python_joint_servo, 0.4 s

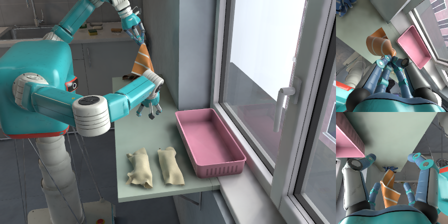R joints 75 70 -66 108 122 -56 -89, 448 -156 202, 0 67 -75, -70 53 48, 89, tips 0 -51 123, 51 0 123, 0 51 123, -51 0 123. L joints 132 49 -87 97 -70 85 80, 451 81 406, 41 0 -91, 91 8 41, 0, tips 0 6 124, 8 0 127, 0 -7 128, -5 0 124. Torso joints 384. Base. Camera 335 -1285 768, 15 87 -47, 98 -18 -1
right.servo_j([1.315, 1.230, -1.149, 1.893, 2.123, -0.985, -1.562])
right.gripper.move(0.089)
right.move_thumb(0.000, -0.051, 0.123)
right.move_index(0.051, 0.000, 0.123)
right.move_middle(0.000, 0.051, 0.123)
right.move_ring(-0.051, 0.000, 0.123)
left.servo_j([2.308, 0.859, -1.520, 1.700, -1.229, 1.478, 1.390])
left.gripper.move(0.000)
left.move_thumb(0.000, 0.006, 0.124)
left.move_index(0.008, 0.000, 0.127)
left.move_middle(0.000, -0.007, 0.128)
left.move_ring(-0.005, 0.000, 0.124)
torso.move(0.384)
base.move(0.000, 0.000, 0.000)

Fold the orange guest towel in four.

right.servo_j([1.314, 1.243, -1.150, 1.895, 2.116, -0.998, -1.567])
right.gripper.move(0.090)
right.move_thumb(0.000, -0.052, 0.123)
right.move_index(0.052, 0.000, 0.123)
right.move_middle(0.000, 0.052, 0.123)
right.move_ring(-0.052, 0.000, 0.123)
left.servo_j([2.298, 0.807, -1.525, 1.696, -1.246, 1.453, 1.433])
left.move_thumb(0.000, -0.020, 0.106)
left.move_index(-0.031, 0.000, 0.096)
left.move_middle(0.000, 0.034, 0.096)
left.move_ring(0.028, 0.000, 0.095)
